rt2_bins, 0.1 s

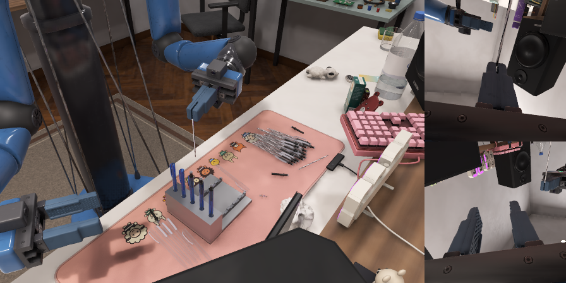R 465 -297 986, 50 87 0, -87 50 1, 40. L 446 -47 1033, 24 -96 -13, 97 25 -5, 2. Base. Camera 792 -404 1375, -50 58 -64, 76 65 1

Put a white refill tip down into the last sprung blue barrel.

0 128 128 128 128 128 128 146 127 121 130 122 123 124 255 128 128 128
